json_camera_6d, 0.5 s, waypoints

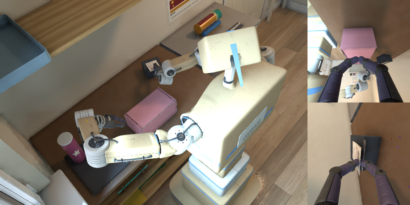R 9 -215 1638, -25 -35 90, 27 87 41, 0, tips 0 -5 144, 0 5 145. L -162 95 1315, 57 5 82, -68 -52 51, 0, tips 0 6 146, 0 -7 146. Base. Camera 1259, -12 -61 -79
{"right": {"position": [0.009, -0.215, 1.638], "rotation": [0.931, -0.344, 0.125, 0.268, 0.872, 0.410], "gripper": 0.000, "thumb": [0.000, -0.005, 0.144], "index": [0.000, 0.005, 0.145]}, "left": {"position": [-0.162, 0.095, 1.315], "rotation": [-0.457, 0.850, 0.263, -0.684, -0.525, 0.508], "gripper": 0.000, "thumb": [0.000, 0.006, 0.146], "index": [0.000, -0.007, 0.146]}, "base": [0.000, 0.000, 0.000]}

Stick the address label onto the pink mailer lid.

{"right": {"position": [0.010, -0.236, 1.537], "rotation": [0.711, -0.612, 0.346, 0.446, 0.773, 0.451], "gripper": 0.000, "thumb": [0.000, 0.021, 0.126], "index": [0.000, -0.033, 0.117]}, "left": {"position": [-0.162, 0.095, 1.315], "rotation": [-0.457, 0.850, 0.263, -0.684, -0.524, 0.508], "gripper": 0.000, "thumb": [0.000, 0.004, 0.145], "index": [0.000, -0.004, 0.145]}, "base": [0.000, 0.000, 0.000]}
